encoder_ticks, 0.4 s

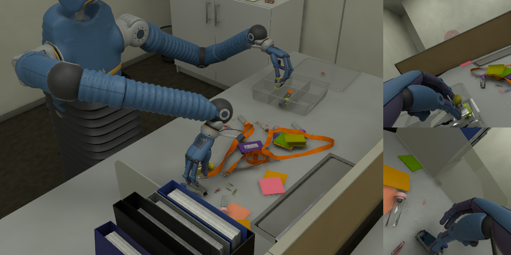R joints 119 15 -121 84 -84 102 -33, 797 -87 77, -8 -3 -100, 4 -100 2, 41, tips 15 13 144, 24 69 142, 7 69 142, -9 31 70. L joints 7 55 26 118 61 -64 29, 646 581 124, 38 -31 -87, -92 -23 -32, 16, tips 15 -26 145, 24 -59 143, 6 -56 142, -10 -36 57. Torso joints 227. Camera 1583 -857 1032, -60 57 -56, 71 70 -5
3398,2220,666,3003,1096,3210,1668,41,15,13,144,24,69,142,7,69,142,-9,31,70,2123,2672,2348,3396,2738,1318,2379,16,15,-26,145,24,-59,143,6,-56,142,-10,-36,57,227

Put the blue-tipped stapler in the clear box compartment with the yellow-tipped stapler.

3394,2219,665,3002,1094,3208,1669,40,15,14,144,24,69,142,7,69,142,-9,31,70,2113,2665,2344,3402,2715,1334,2363,1,16,-38,145,22,-50,140,6,-52,140,-10,-36,57,227
